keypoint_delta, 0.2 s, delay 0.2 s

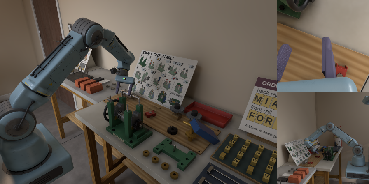R -113 401 867, -21 79 -58, -97 -8 25, 57. Base. Camera 1369, 0 42 91, 100 1 0

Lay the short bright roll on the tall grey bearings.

R507499523523544589515524524 B500500500
